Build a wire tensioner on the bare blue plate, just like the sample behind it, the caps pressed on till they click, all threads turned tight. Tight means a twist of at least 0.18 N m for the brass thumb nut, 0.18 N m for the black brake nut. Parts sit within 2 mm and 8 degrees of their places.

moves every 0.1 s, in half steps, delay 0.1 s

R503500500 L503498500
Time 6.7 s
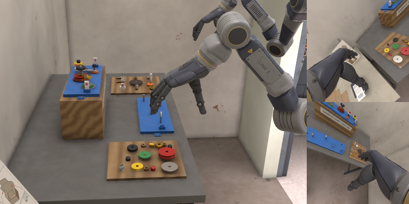C523 R564602665500600500401500516096t515488623i521606624m504606625r487607622l472604602e643607661 L516598467500600500599500484096t515512623i521394624m504394625r487393622l472396602e592603468

hold
Li501500500r500511501l500502501
Li502500500m501500500r500542494l502524507
Li502500500m502500500r502563467l506554496
Lr503549448l507560468
Ll505536455
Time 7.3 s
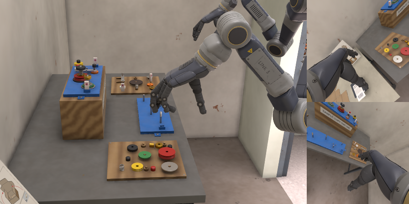C523 R564603665500600500401500516096t515488623i521606624m504606625r487607622l472604602e644607661 L516598467500600500599500484096t515512623i523395624m505394625r489452601l476440605e592603468

Ll501509466
Ll500499485
Lr500499495
Rm500498500 Ll500500497
Ri498500500m500481499r500489501l500498501
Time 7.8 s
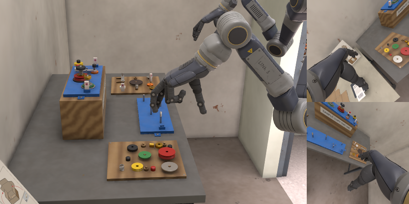C523 R564603665500600500401500516096t515488623i521606624m504606625r487607622l472604602e644607661 L516598467500600500599500484096t515512623i523394624m506394625r490460568l479461561e592603468

Ri496500500m500456485r500458494l502476507
Ri495500500m502446462r502437467l506446496
Rm502461457r503451448l507440468
Ri498500500m502484471l505464455
Rl501491466
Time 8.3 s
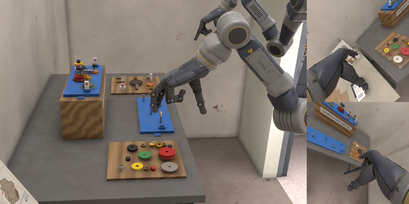C523 R564603665500600500401500516072t515488623i516604624m506545584r490540579l478540585e644607661 L516598467500600500599500484096t515512623i523394624m506394625r490460566l478461559e592603468

Rm500499494l500501485
Rt500501500i500499500m500500495r500501495l500501494 Lt500499500i500502500m500501500
R502498499500498500500t500509501i500491501 L506500500500504500500t500491501i500512501m500509500
R500500494500496500500t500514501i500488501 L511500501500510500500t500488501i500515501m500512500
R499502490500492500500t500514499i500485495 L518502500500516500500t500486501i501513500m500512500
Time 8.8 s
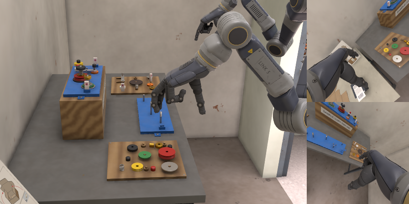C523 R564602665500600500401500515062t515494624i515599625m506544574r490540566l479539560e643606661 L516598467500600500598500481090t515507624i523403625m506400625r490460566l478461559e592603468

R498504488500486500500t500512493i500486489 L525504502500524500500t500489500i501505500m500512500
R497506484500482500500t500513485i500487484 L531504503501532502500t500495500i500504500m500505500
R496508480500480500500t501510485i501491488 L534504503501534502500t500496500m500505500
R495508478498478501500t500504491i500497494 L534504503500534500500t500495500i500503500m500501500
R493508480498476501500t500500498i500501500 L534504503500534500500t500490500i500504500m500503500r500500498l501499498e514498486
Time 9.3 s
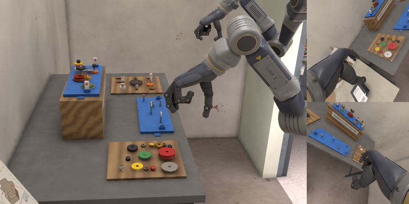C523 R563604660500600500400500500030t516515609i516577608m506544574r490540566l479539559e643607661 L524599468499600500590500456065t515493624i524414625m506413625r490460566l478461559e595604467

R494508481500478500500t500506498i501496499m500500499r500500499l500500499 L532504504500534500500t500498500i500502500r499500500l501500500e520494478
R497506484500482500500t500503498i500498499m501500500r499500500l501500500 L531504503500532500500t500503500i500499500m500501500r500500501e521490475
R498504488500486500500t500505498i500496498m500500499r500500499 L527504501500526500500r500500501l500500501e519492479
R501504492500490500500t500500499i500501500m500500501r500500501l500500501 L520502502502518499500e513492484
R502502496t500499500 L513500502502510499500e505494490
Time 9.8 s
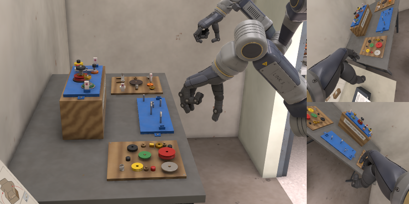C523 R561606656501600500402501483024t516520606i517574607m506544574r490540566l479539559e642607661 L531601469499600500574500432062t515491624i524415625m506415625r490460566l479461559e600603462

R502500499 L507500502500504500500
hold
Rr500500499
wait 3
R504498499 L504498499
hold
L503498500
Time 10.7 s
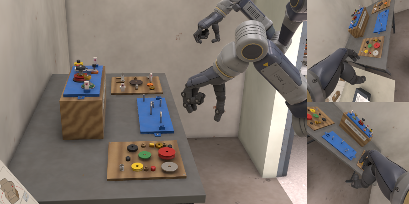C523 R561606656500600500402500482026t516518606i516575607m506544575r490540566l478539560e642607660 L532601469500600500572500430062t515492624i524414625m506415625r490460566l479461559e602602461

hold
hold
B501499500
B504494503
B509486507
B516477512
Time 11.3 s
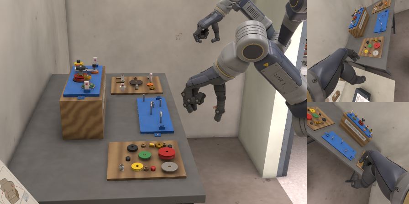C523 R560606656500600500402500481026t516518606i516575607m506544575r490540566l478539560e641607661 L532601469500600500572501431063t515492624i524414625m506415625r490460566l479461559e601602462

R499504511 B522468516
B527461520
B532455523
B535451526
B536449527
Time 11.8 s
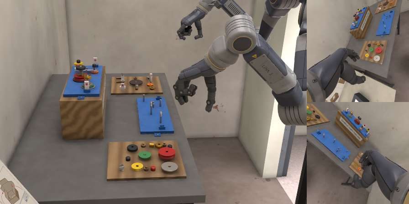C523 R541606672500600500403500474026t516518606i516575607m506544575r490540566l478539560e624607680 L528601484500600500577500436063t515492624i524414625m506415625r490460566l479461559e598602479

B537448527
B537448527
B535450526
B532454524
B528460521
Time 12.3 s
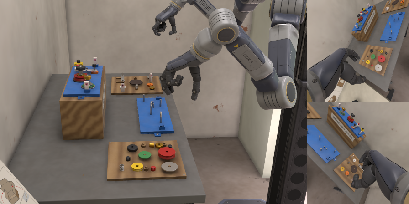C523 R514607691501600500407501464026t516518606i516575607m506544575r490540566l478539560e596607707 L519601502500600500583500444063t515492624i524414625m506415625r490460566l479461559e590602504

B523467517
B518474513
B512483509
B505493504
hold
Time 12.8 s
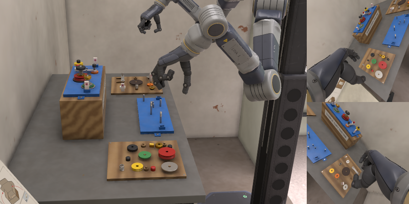C523 R499607699501600500409500459026t516518606i516575607m506544575r490540566l478539560e577607722 L515600511500600500586500449063t515492624i524414625m506415625r490460566l479461559e584602519

hold
hold
hold
hold
hold
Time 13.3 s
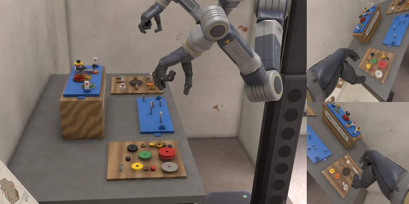C523 R500606698500600500409500459026t516518606i516575607m506544575r490540566l478539560e577607722 L515601510500600500586500449063t515492624i524414625m506415625r490460566l479461559e584602519

hold
hold
hold
R503504500 L503504500
R501512502e498512501 L501512502e497512500
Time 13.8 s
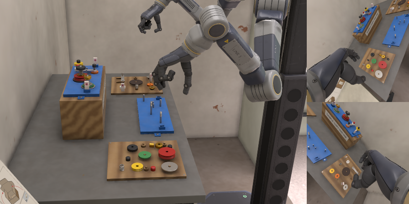C523 R500606698500600500409500459026t516518606i516575607m506544575r490540566l478539560e577607722 L515601510500600500586500449063t515492624i524414625m506415625r490460566l479461559e584602519

R501522502e497522503 L501520502e499522498
R501530502e497532503 L501530502e497530497
R501538502e497538500 L501538502e500538500
R503546500e502544496 L503546500e500544503
R503550500e505546493 L503550500e502546506
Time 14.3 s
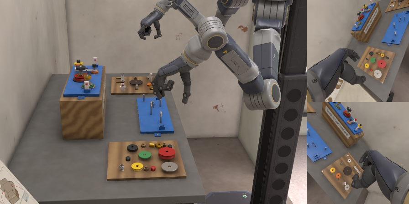C523 R499615699501600500409500459026t516518606i516575607m506544575r490540566l478539560e577614722 L515609510500600500586500449063t515492624i524414625m506415625r490460566l479461559e584609519

R503544500e502542496 L503546500e500542503
R501540502e500540500 L503540500e500540500
R501540502e498540501 L501538502e499538498
R503536500e497538503 L501536502e497538497
R503538500e497538503 L503536500e497538500
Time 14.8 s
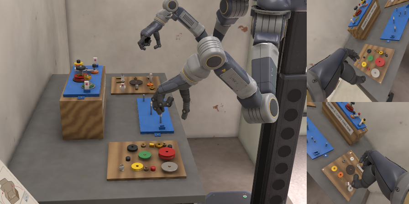C523 R499628699500600500409500459026t516518606i516575607m506544575r490540566l478539560e578626721 L515622510500600500586500449063t515492624i524414625m506415625r490460566l479461559e585621520

R503540500e500540500 L503540500e498540501
R503540500e497540500 L501538502e499540498
R500540500e497540500 L501538502e499540498
R500538500e497538503 L503538500e499538498
R503538500e498538501 L503538500e500540500
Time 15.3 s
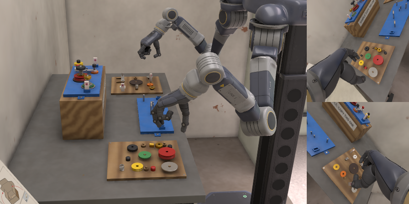C523 R499638698500600500409500459026t516518606i516575607m506544575r490540566l478539560e578638721 L515632510500600500586500449063t515492624i524414625m506415625r490460566l479461559e585633519

R503538500e500540500 L503540500e498540501
R503540500e499540498 L501540502e498540501
R501538502e497540500 L501538502e499538498
R501540502e498540501 L503538500e499540498
R503540500e498540501 L502540499e499540498
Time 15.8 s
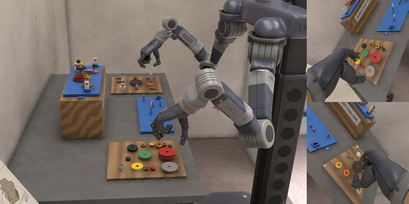C523 R499650699500600500409500459026t516518606i516575607m506544575r490540566l478539560e578649721 L515644510500600500586500449063t515492624i524414625m506415625r490460566l479461559e585644519

R503540500e498540501 L501540502e499540498
R503538500e498540501 L501538502e499540498
R501538502e497538503 L503536500e497540500
R501532502e494536505 L503532500e496536495
R501522502e492528506 L501522502e496528495
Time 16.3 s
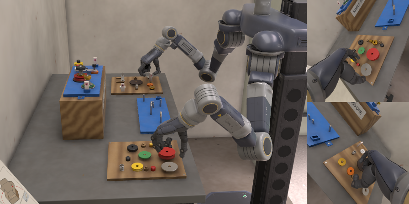C523 R499661699501600500409500459026t516518606i516575607m506544575r490540566l478539560e578660721 L515655510500600500586500449063t515492624i524414625m506415625r490460566l479461559e584655519

R503512500e495516504 L503512500e497516497
hold
hold
hold
hold
R503512500 L498514501e510500499
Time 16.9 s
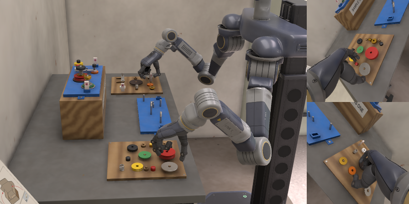C523 R500663699500600500409500459026t516518606i516575607m506544575r490540566l478539560e577664722 L515657510500600500586500449063t515492624i524414625m506415625r490460566l479461559e584659519

R504524499 L496526501e520502499
R504532499 L500534500500502500500e518510506
R503536500 L503538500e512516514
R501534502 L501534502500500500500e509516513
R501526502 L501528502
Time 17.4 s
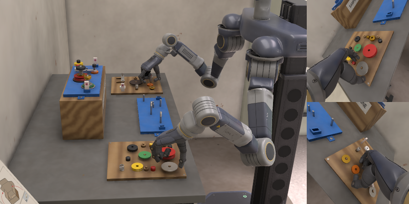C523 R500670698501600500409500459026t516518606i516575607m506544575r490540566l478539560e581668718 L515665510500600500585500448063t515492624i524414625m506415625r490460566l479461559e588661520

R503514500 L501516502
R503504500
hold
R503504500500500500500i500500501 Lm501500500
hold
Rt501504500i500497501 Lm501499500
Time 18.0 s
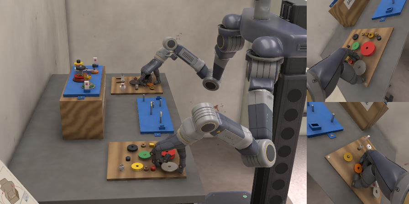C523 R500673698500600500409500459026t516518606i516576607m506544575r490540566l478539560e582670716 L514668510500600500586500448063t515492624i524414625m506415625r490460566l479461559e589663521

Ri500496501
Rt501504500i500496501 Lm500499500
Ri500496501
Ri500496501
Rt500501500i500496501
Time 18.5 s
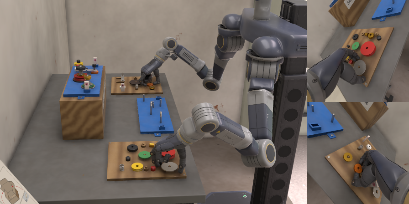C523 R500673698500600500409500459020t517523606i517572607m506544575r490540566l478539560e583670716 L515668510500600500586500448063t515492624i524414625m507414625r490460566l479461559e589663521

Rt500503500i500496501
Rt500504500i500496501
Rt500502500i500496500 Lm500499501
Rt500500499i500499500m500500499l500500499
Rt500503499i500497499m500500497r500500498l501500497
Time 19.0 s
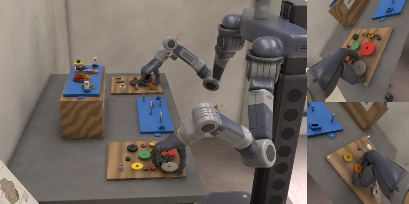C523 R500673698500600500409500460016t517525606i517568607m506544575r490540566l478539560e583670716 L515668510500600500586500448063t515492624i524414625m506414625r490460566l479461559e589663521

Rr500500497
Rt501504499i501496499m500500497r500500497l501501497
Ri501495499m500500497r500500497
R501502502m500500497r500500497l500500498
R501494502m500500497r500500497l500500498
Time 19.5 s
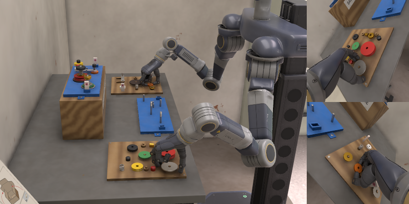C523 R500673698500600500409500459015t517526606i518568607m506544570r490540562l479540556e583670716 L515668510500600500586500448063t515492624i524414625m506415626r490460566l479461559e589663521

R502486499 Lm500498500
R502476496m500500497r500501497l500501498
R504468489
R509464461m500500497l500501498
R512466437500496500500r500501498l500501498
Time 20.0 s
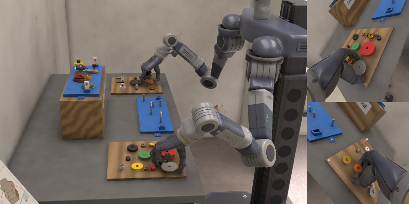C523 R500668696500600500409500460015t517526606i518567607m506544566r490541558l478541553e580668718 L514668510500600500586500448063t515492624i524414625m506414625r490460566l479461559e589663521

R510476447500482500500 L502500499
R507488468500470500500m500501498r499501499
R505494478500464500500
R505496475498462501500r500502500 Lm499500500
R509494461498462501500e482486510
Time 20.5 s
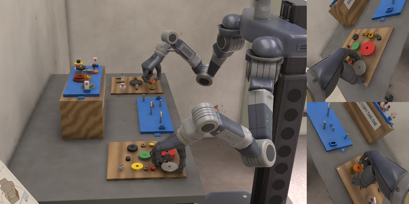C523 R502663684500600501421500439016t518526606i518567607m506545562r490542556l478542551e574665720 L514668510500600500586500448063t515492624i524414625m506413625r490460566l479461559e589663521

R512492446499464498500e474484509
R512490437499464498500
R511490436500462500500 Lm500501500
R512490437500462500500
R514490436500462500500
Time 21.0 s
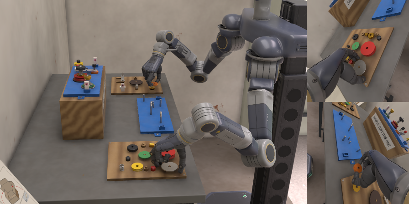C523 R504661670500600500444500417016t518526606i518567607m506545562r490543556l478542551e566661721 L514668510500600500586500448063t515492624i524414625m506413625r490460566l479461559e589663521

R514490436498464501500
R512490437498464501500
R512490437499464498500 Lm501501500
R512492440499462498500e453476485
R508494451498462501500
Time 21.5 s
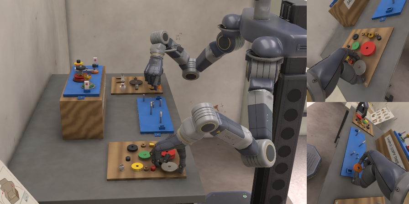C523 R508658651501600500480501402016t518526606i518567607m506545562r490543556l478542551e554656718 L514668510500600500586500448063t515492624i524414625m506414625r490460566l479461559e589663521

R507494465498464501500 Lm500501500
R508496472500464500500
R508496472500468500500
R509500461498480501500
R510506450498490501500
